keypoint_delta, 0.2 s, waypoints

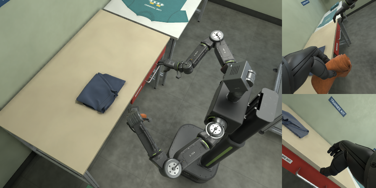R 206 1226 961, -44 87 24, -77 -50 40, 50, tips 13 8 104, 18 71 105, 3 70 105, -10 71 102, -23 73 92. L 30 1156 548, 7 100 3, 11 2 -99, 13, tips 12 -16 105, 17 -42 105, 4 -41 107, -11 -41 103, -23 -59 91. Base. Camera 2158, 4 86 52, 100 -5 0

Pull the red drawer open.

R500500502497499501503503496i500500500m500500500r500500500l500499500 L499500501499500512502501487t501480496i499510496m500507496r501501499l500500500 B498500501
